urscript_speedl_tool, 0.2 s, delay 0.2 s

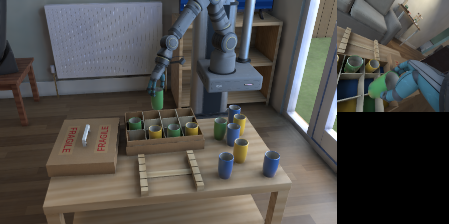R -48 593 1220, 0 100 0, -59 0 -81, 46, tips 13 9 105, 18 68 105, 3 68 105. Base. Camera 1256, 0 49 87, 100 0 0

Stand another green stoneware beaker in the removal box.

speedl(in_tool([-0.024, -0.005, 0.098, 0.00, 0.00, 0.00]), a=5)
rq_move(155)
set_thumb([0.000, 0.000, 0.000])
set_index([0.000, 0.000, 0.000])
set_middle([0.000, 0.000, 0.000])
set_base([0.000, 0.000, 0.00])
